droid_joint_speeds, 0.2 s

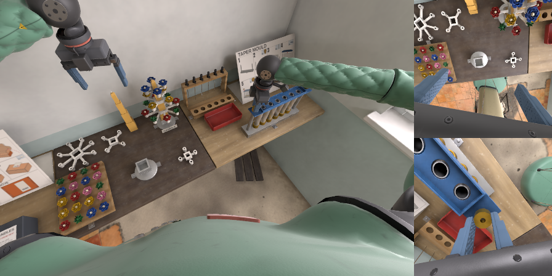R joints 64 60 -83 116 70 -81 154, 654 -296 217, 0 0 -100, -99 11 0, 27. L joints 74 60 -67 130 -91 102 -111, 588 252 469, 0 0 -100, 0 -100 0, 110. Torso joints 948. Base. Camera 132 -8 841, 52 -6 -85, -12 -99 0

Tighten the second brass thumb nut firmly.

[0.03, 0.00, -0.04, 0.00, 0.01, 0.02, -0.80, 0.62, 0.00, 0.00, 0.00, 0.00, 0.00, 0.00, 0.00, 0.00, 0.000, 0.000, 0.000, 0.00]
